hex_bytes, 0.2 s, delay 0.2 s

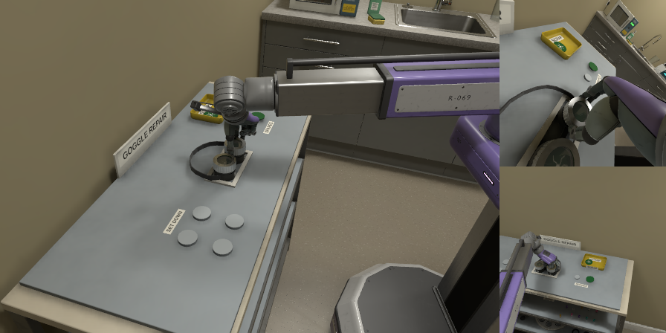R -10 566 853, -1 100 0, 30 0 96, 52, tips 16 15 122, 24 82 124, 6 81 123, -8 28 64, -17 31 56. Base. Camera 1467, 3 60 80, 100 -5 0

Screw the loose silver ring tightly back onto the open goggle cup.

8008008007FB8009B69927EF7598408008427FF80187081C800800800800800800800800800
